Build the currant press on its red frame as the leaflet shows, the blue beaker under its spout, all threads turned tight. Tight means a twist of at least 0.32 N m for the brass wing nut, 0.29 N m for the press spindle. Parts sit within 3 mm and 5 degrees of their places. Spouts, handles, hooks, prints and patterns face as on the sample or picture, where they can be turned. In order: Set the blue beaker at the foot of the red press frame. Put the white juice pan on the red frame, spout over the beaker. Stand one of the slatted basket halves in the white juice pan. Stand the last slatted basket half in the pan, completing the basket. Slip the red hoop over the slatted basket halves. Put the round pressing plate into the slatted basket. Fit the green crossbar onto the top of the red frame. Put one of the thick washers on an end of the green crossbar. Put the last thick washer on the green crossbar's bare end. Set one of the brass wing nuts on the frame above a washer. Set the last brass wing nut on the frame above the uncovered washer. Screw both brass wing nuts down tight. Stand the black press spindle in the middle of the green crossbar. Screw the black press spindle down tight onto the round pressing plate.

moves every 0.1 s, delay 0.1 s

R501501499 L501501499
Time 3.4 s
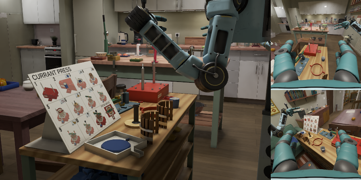C513 R599510641410520460465522591112t519434631i519566631m481566631r481434631e682538606 L511504546519507598598501481112t519566631i519434631m481434631r481566631e559549480

L501500500501500499500
L500498503502500496500
L500493509505501490500e496500502
R500501500 L499487516509501481500e496500503
L497480522513502472500e496501505
L495475527517504462500e496501507
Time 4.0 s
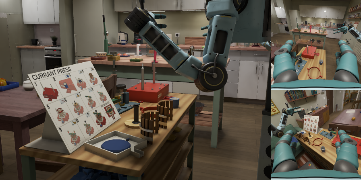C513 R599510641410520460465522591112t519434631i519566631m481566631r481434631e682538606 L510502549520499598598491480112t519566631i519434631m481434631r481566631e559549481

L492471530519507453500e497502510
L489470533520510442500e498502512
L483473536521515432500e498503513
L477480540521519423500e499503514
L472492545521524414500e500504516
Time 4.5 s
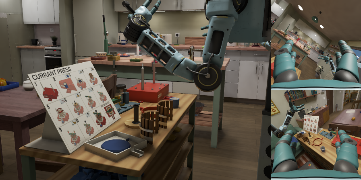C513 R599510642410520460465522591112t519434631i519566631m481566631r481434631e682538606 L506488563515459590563434459112t519566631i519434631m481434631r481566631e558550485

L469510552520529407500e501503516
L471532561519532400500
L480557571517533395500
L496583579514532391500
L519606584510529388500e499501515
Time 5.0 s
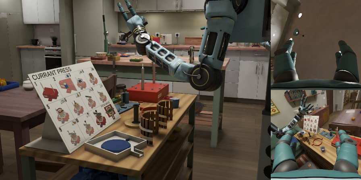C513 R598510642410520460465522591112t519434631i519566631m481566631r481434631e682538606 L493494588470442576434455440112t519566631i519434631m481434631r481566631e559552494

L543621581506523388500e495500515
L562625571501515390500e490499518
L572617557497506396500e484497522
L574604542492498404500e478494527
L570587528488490414500e475491532
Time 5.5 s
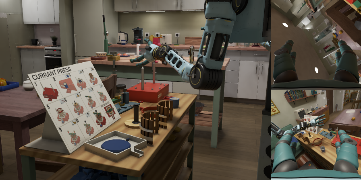C513 R599510642410520460465522591112t519434631i519566631m481566631r481434631e682538606 L510545622451513586460585465112t519566631i519434631m481434631r481566631e560552503

L562570516484483424500e474488535
L554555507481478434500e474486536
L545542499479475443500e475484536
L537532493477473453500e477483534
L530523489477473462500e480482531
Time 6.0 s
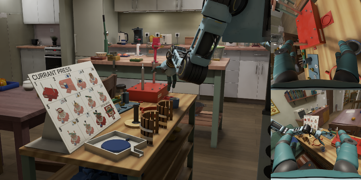C513 R599510642410520460465522591112t519434631i519566631m481566631r481434631e682538606 L537577630481572567567559455112t519566631i519434631m481434631r481566631e551548517

L524516486477474470500e483482528
L519510485479476477500e486483524
L514507485481479483500e489485520
L510504486484483488500e491487516
L506502489488487492500e494490512
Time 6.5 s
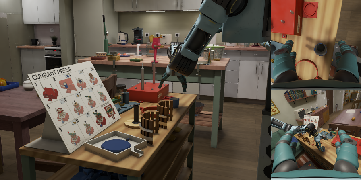C513 R599510642410520460465522591112t519434631i519566631m481566631r481434631e682538606 L548584624499594535597509478112t519566631i519434631m481434631r481566631e544541528

L504501493492492495500e496493508
hold
L501500498
hold
hold
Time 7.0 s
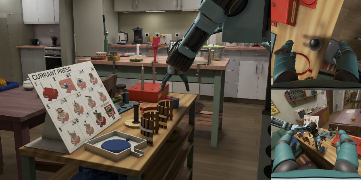C513 R599510642410520460465522591112t519434631i519566631m481566631r481434631e682538606 L550585621503597524599500489112t519566631i519434631m481434631r481566631e542538532

hold
hold
hold
L500501498
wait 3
L501511499t500495500i500505500m500505500r500495500
L501523499t500488500i500512500m500512500r500488500
L501536499t500488500i500512500m500512500r500488500
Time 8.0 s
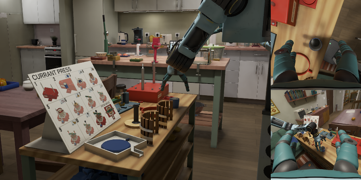C513 R599510642410520460465522591112t519434631i519566631m481566631r481434631e682538606 L550586621503597524599500489112t519565631i519435631m481435631r481565631e542539531

L501541499501500501500t500489500i500511500m500511500r500489500
L501538499t500489500i500511500m500511500r500489500
L500531499t500489500i500511500m500511500r500489500
L500518499t500489500i500511500m500511500r500489500
L500508499t500497500i500504500m500504500r500496500
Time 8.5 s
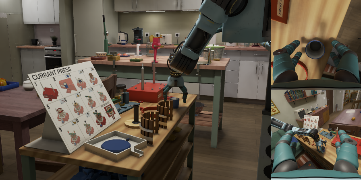C513 R599510642410520460465522591112t519434631i519566631m481566631r481434631e682538606 L550601621502597524599500489077t519546631i519452631m481452631r481548631e546541531

Lt500486499i500522498m500522498r500478498
Lt500498500i500503500m500503500r500497500
Lt500484497i500522496m500522496r500478496
Lt500504500i500494500m500494500r500506500
hold
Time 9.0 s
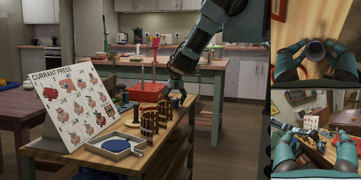C513 R599510642410520460465522591112t519434631i519566631m481566631r481434631e682538606 L550603621502597524599501489050t519534631i519467631m481468631r481533631e547541531

Lt500496501i500503501m500503501r500497501
Lt500493500i500505500m500505500r500495500
Li500505500m500505500r500495500
Lt500495500i500505500m500505500r500495500
Lt500497499i500506499m500506499r500494499
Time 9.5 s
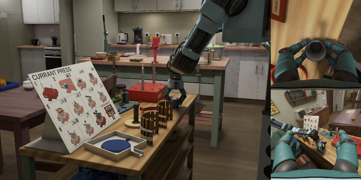C513 R599510642410520460465522591112t519434631i519566631m481566631r481434631e682538606 L550603621502597524599501489042t519529631i519471631m481471631r481529631e547541531

Lt500497500i500504500m500504500r500496500
Lt500496499i500507498m500507498r500493498
Lt500491498i500513496m500514496r500486496
Lt500488497i500517495m500518495r500482495
Lt500491498i500514496m500515496r500485496
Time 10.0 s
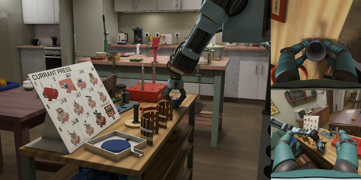C513 R599510642410520460465522591112t519434631i519566631m481566631r481434631e682538606 L550603621502597524599501489033t519525630i519476630m481475631r481525631e547541531

Lt500493498i500511497m500512497r500488497
Lt500498500i500505499m500506499r500495499
Li500503500m500504499r500496499
Lt500499500i500503500m500504499r500497499
Li500502499m500503499
Li500503499
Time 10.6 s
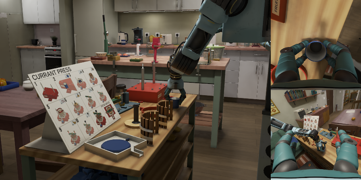C513 R599510642410520460465522591112t519434631i519566631m481566631r481434631e682538606 L550603621502597524599501489034t519525631i519475631m481475631r481526631e547541531

L500496499
L500489499
L500478499
L500469499t500498499i500504499m500505499r500495499
L500467499e490494502
L500472499t500497499i500505499m500506499r500494499e491494502
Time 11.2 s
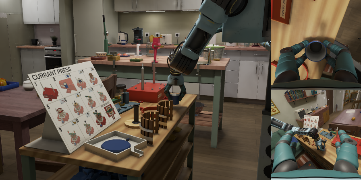C513 R599510642410520460465522591112t519434631i519566631m481566631r481434631e682538606 L550596621502597525599501489034t519525631i519475630m481474631r481525631e545540531

L501482499t500495499i500507498m500508498r500492498e493495503
L501491499t500494499i500510498m500511498r500489498
hold
Li500509498m500510498r500491498
Lt499496499i500507498m500508498r500492498
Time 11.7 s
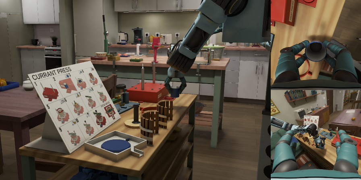C513 R599510642410520460465522591112t519434631i519566631m481566631r481434631e682538606 L550588621502597524599501489032t519524630i519476630m481475631r481525631e543539531

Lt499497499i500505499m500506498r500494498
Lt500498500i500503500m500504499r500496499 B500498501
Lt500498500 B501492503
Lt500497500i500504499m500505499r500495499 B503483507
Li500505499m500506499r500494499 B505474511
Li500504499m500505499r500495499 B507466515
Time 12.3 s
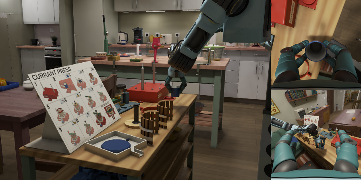C513 R599509645411520459463522590112t519434631i519566631m481566631r481434631e683538610 L551588623502597525600500491033t519525631i519475631m481475631r481525631e545539533

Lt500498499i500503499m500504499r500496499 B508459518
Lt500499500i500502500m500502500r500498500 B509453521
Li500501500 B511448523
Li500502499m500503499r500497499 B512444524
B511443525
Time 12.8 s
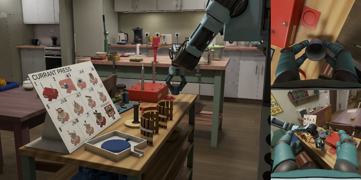C513 R601511670414520452457523587112t519434631i519566631m481566631r481434631e687538634 L555589644500597523600501498034t519525631i519475631m481474631r481526631e554540547

Li500502499m500503499r500498499 B511442525
B511443525
B512444525
Lt500498499i500503500r500497500 B511447524
Li500504500m500503500r500496500 B510452521
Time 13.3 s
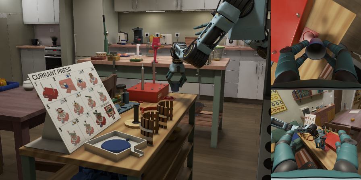C513 R600510694419520445449522583112t519434631i519566631m481566631r481434631e689538669 L556589664498597524600500507035t519525631i519474631m481475631r481526631e564540567

B508458518
B506465515
B505472512
B504481509
Li501502499r501498499 B502490505
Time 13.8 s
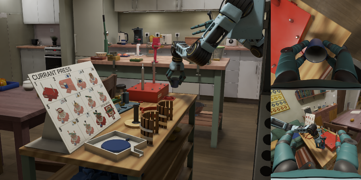C513 R600510710422520440444522580112t519434631i519566631m481566631r481434631e689538693 L558588679496597524599501513033t519524630i519476631m481475631r481525631e570540583

Li501501499m501501499r501499499
L501500496t499500500i501500500r501500500
hold
Lt500498500i501503500m501503500r501497500
Lr501496499
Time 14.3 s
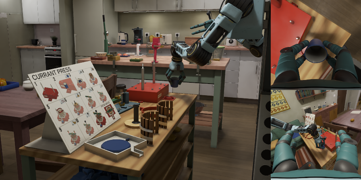C513 R600509711423520440443522580112t519434631i519566631m481566631r481434631e689538696 L558588679496597524599501514034t518525631i519475631m481475630r481525631e571540585

Lt500497500i501504499m501505500r501495499
Lm501504499
Lr501496499
Lt500499499i501502499m501503499r501498499
Li501501500m501502500r501499500
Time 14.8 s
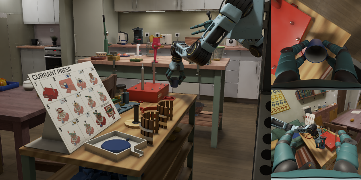C513 R600510711423520440443522579112t519434631i519566631m481566631r481434631e689538696 L558588679496597524599501514032t518524631i519476631m481475631r481524631e571540585

Lt500499500m500501500
Lt500499500
R501499497500500500500 L500500494501497500500t500498500i501503499m501503499r501497499
L497501487502492501500t500499500i500502500r500498500
L495504482503483501500i500501500m500502500
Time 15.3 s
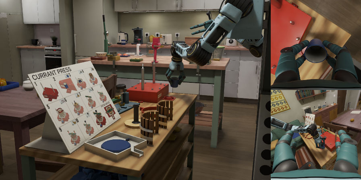C513 R600509712423519440443522579112t519434631i519566631m481566631r481434631e689538696 L558588679495597524599501515033t519524631i519475631m481475631r481525631e571540585

L494507480504473502500m500501500r500499500
L494511482504466501500
L493513485504462500500m500501500r500499500
L492516488501461498500t500499500i501500500
L490517490498461497500t499500500e515500531
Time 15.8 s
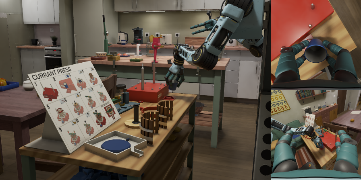C513 R600509711423519440443522579112t519434631i519566631m481566631r481434631e689538696 L554592672483595524582500557033t519525631i519475631m481475631r481525631e577545578

L490517491497467497500t500501500m500501500
L489516492497475498500r500500499
L492513493498484499500
L496508495499492499500t500499500
L499503497i500501500r500499500
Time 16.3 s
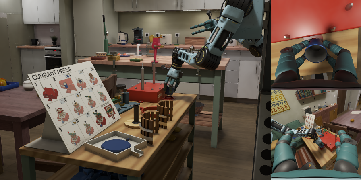C513 R600509711423519440443522579112t519434631i519566631m481566631r481434631e689538696 L549598669478597512551501586035t519526631i519475631m481475631r481526631e581546583

Lt500497500i500503499m500503499r500497500
L501501498500500500500
L501501498t500499499i500502499m500502499
L500500497499499498500i500501500m500501500r500499500
L499499496497497495500
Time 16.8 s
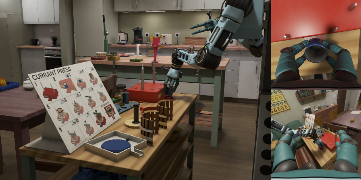C513 R600509711423519440443522579112t519434631i519566631m481566631r481434631e689538696 L549599669478597512550501586033t519525631i519475631m481475631r481525631e582546583

L498500495495495492500t500499500
L497502496493494489500t500498500i500504499m500504499r500496499
L498504498493494489500
L500504500495494491500
L502504500498496494500t500499500i500502500m500502500r500498500
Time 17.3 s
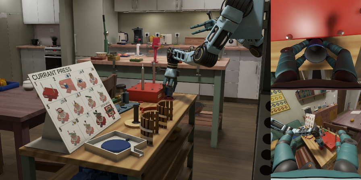C513 R600509711423519440443522579112t519434631i519566631m481566631r481434631e689538696 L548599668491600502544502590033t519525631i519476631m481475631r481525631e580544589

Li500501500
Lm500501500r500499500
L501500497500500499500i500501500
Lt500499500m500501500
Lt500499500i500500499r500499500
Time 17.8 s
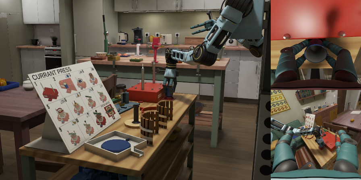C513 R600509711423519440443522579112t519434631i519566631m481566631r481434631e689538696 L549600668495600500542502591033t519525631i519475631m481475631r481525631e580542592

L500502498t500500501
L500505498500500498500t500501500
L501509497500500497500t500500499m500500499
L501511497i500500501r500500499
L501510498t500499500
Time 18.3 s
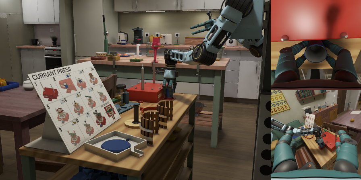C513 R600509711423519440443522579112t519434631i519566631m481566631r481434631e689538696 L549602668498600500542501591035t519525631i519475630m481474631r481525631e579542593

L501506498t500497500i500505500m500505499r500496499
Lt500495499i500508498m500508498r500493498
Li500507498m500507499r500493499
Lt500497500i500504499m500504500r500496500
Lt500498500r500497500
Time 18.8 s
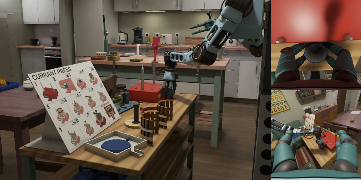C513 R600509711423519440443522579112t519434631i519566631m481566631r481434631e689538696 L549604668498600500542501591032t519524630i519476631m481476631r481524630e580542593

L501501498t500499500i500502500m500502500r500498500
Lt500500499i500501500m500500499r500500499
L501495498t500502500i500498500m500498500r500502500
L501483498t500504500i500496500m500496500r500504500
L499469497502500501500t500510500i500489500m500490500r500510500
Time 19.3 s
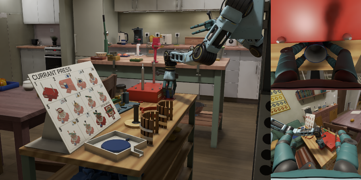C513 R600509711423519440443522579112t519434631i519566631m481566631r481434631e689538696 L549603668498600500542501591035t519526631i519474631m481474631r481526631e580542593

L495458496505500503500t500510500m500490500r500510500e495495505
L490455492512499508500t500507500m500493500r500507500e496501491
L486458488521499515500i500497500
L486458484521500516500
L489453484512500510500
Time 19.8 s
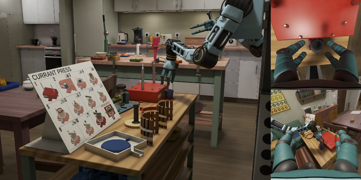C513 R600509711423519439443522579112t519434631i519566631m481566631r481434631e689538696 L544584667485597517542491590055t519536631i519465631m481465631r481535631e579545584

L496452492498500499500
L505459503485499487500r500501500
R499502500500500500500 L513468511480500483500
L518476513482500486500e487466564
L516484509488500491500
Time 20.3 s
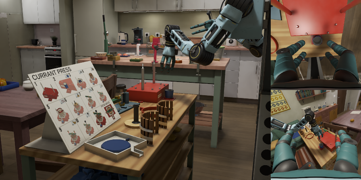C513 R600509712423519440443522579112t519434631i519566631m481566631r481434631e689538696 L545566666493599507542496591055t519536631i519464631m481465631r481535631e575541588

R500501496 L510492503
hold
hold
hold
hold
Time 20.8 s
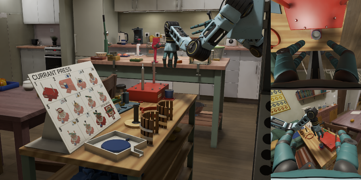C513 R600509711423519440443522579112t519434631i519566631m481566631r481434631e689538696 L549563668498600499541501591055t519536631i519464631m481465631r481536631e573537596

hold
hold
L501501497
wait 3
R499503498 L501503498
R500508498e498506507 L501508498e502498518
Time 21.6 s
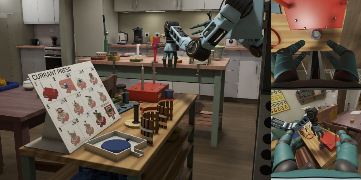C513 R600509711423519439443522579112t519434631i519566631m481566631r481434631e689538696 L549563668498600499541501591055t519536631i519464631m481465631r481536631e573537596

R500516497e498515507 L501516497e501506518
R500524497e498523506 L500525498e502514518
R499531498e498526504 L500531498e503517517
R499532498e498525503 L500532498e503518517
R499529498e498524505 L501528498e503517517
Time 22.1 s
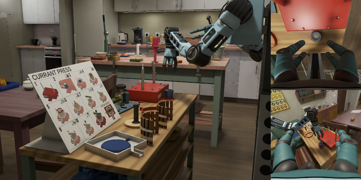C513 R600518711423519440443522579112t519434631i519566631m481566631r481434631e689545695 L549572668498600499541501591055t519536631i519464631m481465631r481536631e573543596

R500526497e498524507 L501525498e502516518
R500525498e498524507 L501525498e502516518
R500526498e498524507 L501526498e502516518
R499526498e498524507 L500526498e502516518
R499526498e498525507 L500526498e502517518
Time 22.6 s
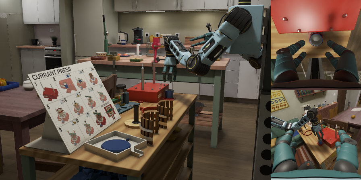C513 R600530711423519440443522579112t519434631i519566631m481566631r481434631e689556695 L549584668498600499541501591055t519536631i519464631m481465631r481536631e573555595

R499523498e498525509 L500522498e501516518
R500516498e497520510 L501516498e501512518
hold
hold
hold
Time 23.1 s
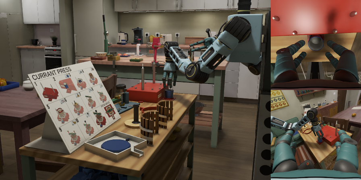C513 R600537711423519439443522579112t519434631i519566631m481566631r481434631e689566696 L549591668498600500541501591055t519536631i519464631m481465631r481536631e573564596

hold
hold
L504499510501501500500t500491500i500510500m500509500r500491500e498485523
L507497522501503500500t500488500i500512500m500512500r500488500e495476531
L509494535501504501500t500488500i500512500m500512500r500488500e490465539
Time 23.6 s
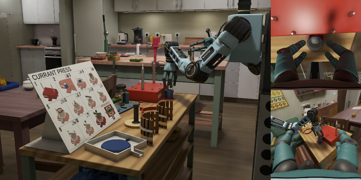C513 R600537711423519439443522579112t519434631i519566631m481566631r481434631e689566696 L549590670498600500542501591047t519531631i519468631m481468631r481532631e572564596

L507492538502505501500t500490500i500511500m500511500r500489500e488458541
L495489524503505502500t500497500i500506499m500506499r500494499e483460529
L480487502504505502500t500497500i500505500m500504500r500496500e481470513
L466486474505506503500t500496499i500506498m500506498r500495498e479485491
L458486454505508504500t500491497i500513496m500512496r500488496
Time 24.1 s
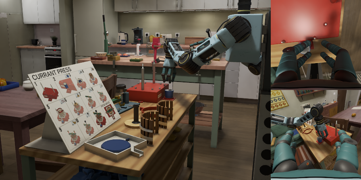C513 R600537712423519439443522579112t519434631i519566631m481566631r481434631e689566696 L547586681495600502549500587024t519521631i519481631m481480631r481520631e564553602

L457486442506510506500t500498500i500503500m500503500r500497500
L458487437505511508500t500496499i500508498m500507498r500493498
L460487436505512510500t500504502i500493502m500494502r500505502
L461487435503513511500m500495502r500505502e488496455
L463487434502514512500i500493502e490492454
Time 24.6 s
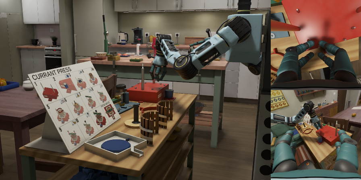C513 R600537711423519439443522579112t519434631i519566631m481566631r481434631e689566696 L528579656485598513563500578013t519516630i519487630m481486629r481514629e555555579

L464487433500515513500e493489453
L466486433499516514500e496487454
L468486433497517514500e499484456
L470485432494518514500
L471485431492518514500
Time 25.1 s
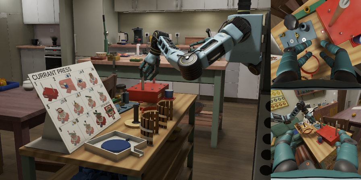C513 R600537711423519439443522579112t519434631i519566631m481566631r481434631e689566696 L512572627468593518579515560021t519519631i519482631m481482631r481518631e554551549

L473486430490518513500
L475487429489519512500
L478487428487519510500
L481488427485520508500
L485489425484520505500
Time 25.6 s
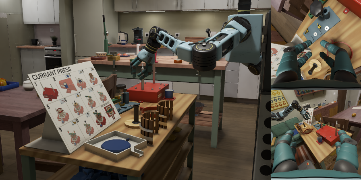C513 R600537711423519439443522579112t519434631i519566631m481566631r481434631e689566696 L499564596455588515587539531021t519519631i519482631m481482631r481519631e563538523

L488491424484520503500
L492493423485520501500
L494495423486519499500
L497496424487519497500
L499497424489519496500
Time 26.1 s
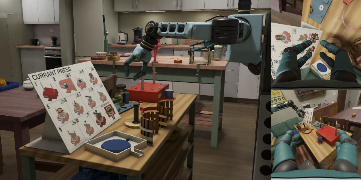C513 R600537711423519439443522579112t519434631i519566631m481566631r481434631e689566696 L494559563455589509589546494021t519519631i519482631m481482631r481519631e576514507

R499501498 L502499424491518495500
L505503425492517494500
L507508425494516493500
L508512425496516492500
L510518425497515492500
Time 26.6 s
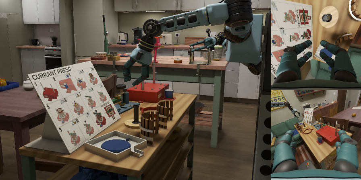C513 R600537711423519439443522579112t519434631i519566631m481566631r481434631e689566697 L495560530464593508586536465021t519519631i519482631m481482631r481519631e586497505

L511523427498514493500
L511530429499512494500
L510536431500511495500
L508545436501510496500
L506551438500508498500
